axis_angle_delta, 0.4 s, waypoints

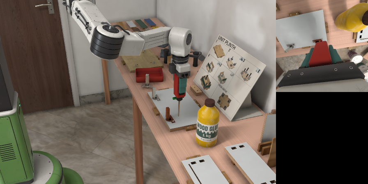R 685 -245 191, 2 0 -100, 1 -100 0, 46. Camera 204 -1327 864, 23 83 -51, 96 -28 -3

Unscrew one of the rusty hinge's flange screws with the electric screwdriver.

position: -0.5 0.5 -0.4; gripper: 3.7
